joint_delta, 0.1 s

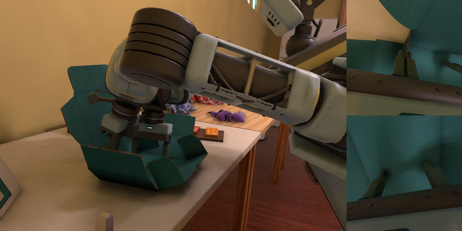R joints 126 14 -99 89 95 -74 -18, 519 10 796, 0 14 -99, 100 3 0, 80. L joints 144 33 -115 103 -93 66 -111, 575 148 850, 31 -2 -95, -4 -100 1, 3. Torso joints 303. Base. Camera 198 850 1135, 28 -94 -21, -95 -30 6

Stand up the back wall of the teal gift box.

R487500489492488513514501 L486493493506501500494497 T499 B500500500
